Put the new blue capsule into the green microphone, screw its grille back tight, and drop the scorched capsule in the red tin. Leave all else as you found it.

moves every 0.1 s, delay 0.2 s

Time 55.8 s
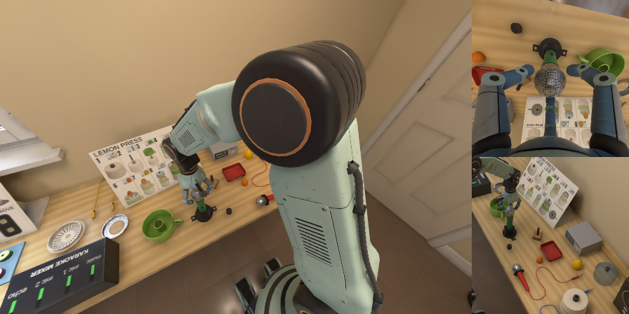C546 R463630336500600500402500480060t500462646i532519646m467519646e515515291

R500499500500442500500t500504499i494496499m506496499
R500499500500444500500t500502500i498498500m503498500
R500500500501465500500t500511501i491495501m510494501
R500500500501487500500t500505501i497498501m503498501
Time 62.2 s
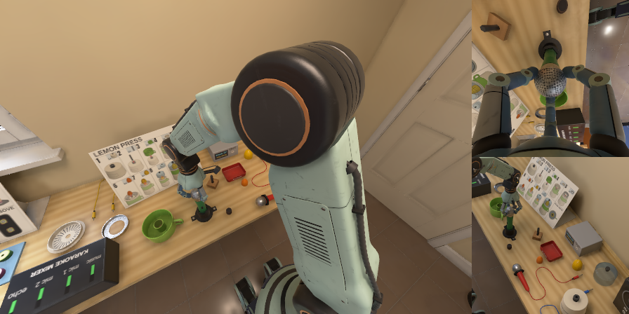C546 R463630336500600500474500404044t500470646i526515645m474515645e515515292

R500499500500545500500m531481481
R500499500500555500500
R500499500500559500500
R500499500500559500500
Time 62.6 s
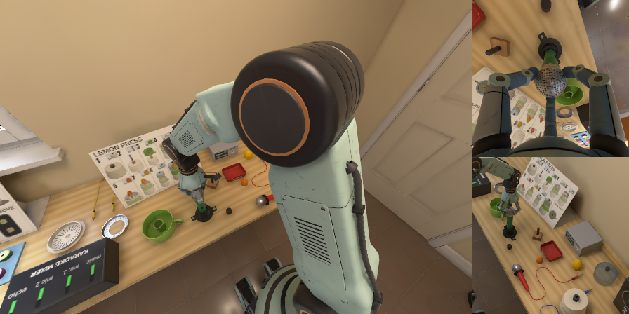C546 R463630336500600500434500425043t500471645i526515645m475516645e515515292

R500499500500558500500
R500499500500557500500
R500499500500559500500
R500499500500559500500
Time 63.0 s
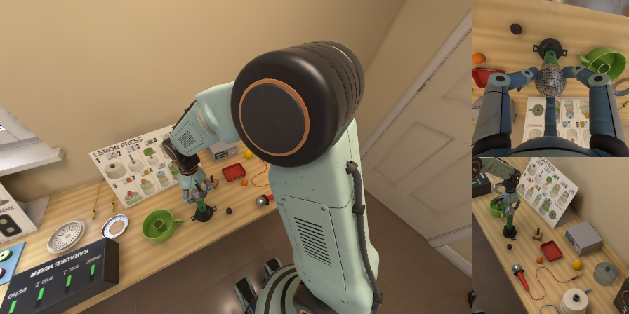C546 R463630336500600500400500493043t500471645i526515645m475515645e515515292

R500499500500559500500
R500499500500557500500
R500499500500558500500
R500500500500558500500
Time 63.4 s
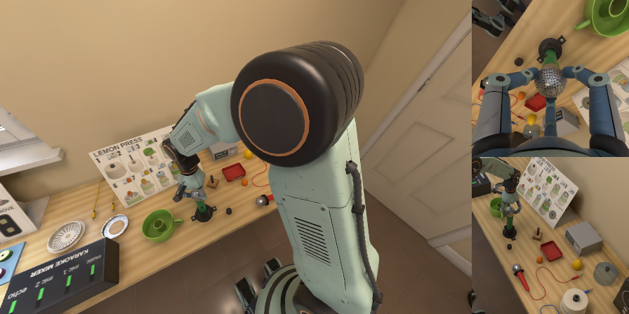C546 R463630336500600500440500580043t500471645i526515645m475515645e515515292

R500500500500558500500
R501499500500558500500
R501499500500558500500
R500499500500559500500
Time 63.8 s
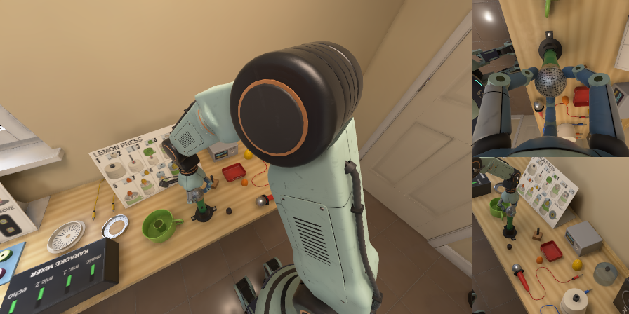C546 R463631336500600500524500597043t500471645i526515645m475515645e515515292

R500500500500559500500m530480481
R500500500500558500500
R500499500500559500500t500521491i473486486m525483486
R500499499500558500500t500508497i489494496m511493496
